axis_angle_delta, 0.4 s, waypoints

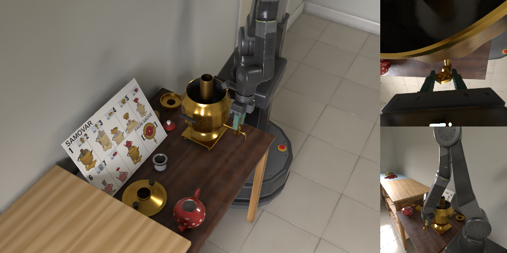R 390 79 156, 19 -2 -98, -98 10 -19, 40. Camera 1564 436 1429, -62 -30 -73, -44 90 0

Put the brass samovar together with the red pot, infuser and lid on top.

position: 0.0 0.0 -0.1; rotation: -0.31 0.94 0.10 0.1; gripper: 5.9
